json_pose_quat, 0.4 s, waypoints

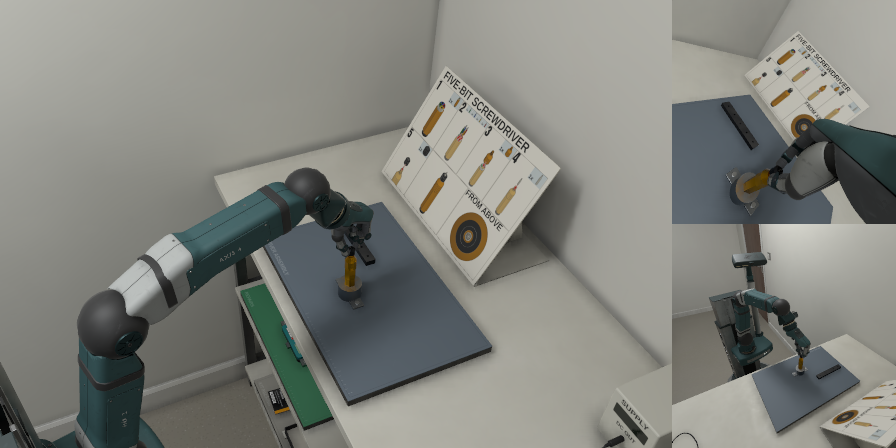R 585 60 146, 0 0 -100, 100 8 0, 2, tips 16 35 124, 16 61 125, 7 45 64. Camera 4 -702 1068, 43 60 -67, 82 -57 1
{"arm": {"position": [0.585, 0.060, 0.146], "rotation": [0.000, -0.677, -0.736, 0.000], "gripper": 0.002, "thumb": [0.016, 0.035, 0.124], "index": [0.016, 0.061, 0.125], "middle": [0.007, 0.045, 0.064]}}

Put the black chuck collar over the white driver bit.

{"arm": {"position": [0.586, 0.060, 0.142], "gripper": 0.000, "thumb": [0.018, 0.047, 0.121], "index": [0.018, 0.049, 0.122], "middle": [0.007, 0.045, 0.063]}}
